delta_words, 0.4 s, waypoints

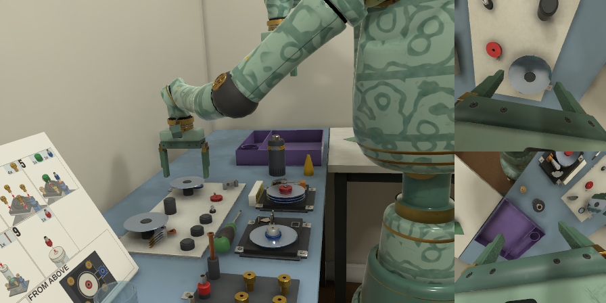R 153 85 1188, -1 100 -3, -75 -2 -66, 110. L -135 318 1014, 0 100 0, -97 0 25, 103. Base. Camera 380, -2 25 97, 100 7 0

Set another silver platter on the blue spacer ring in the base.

L down 21 tipaway 0 B500500500
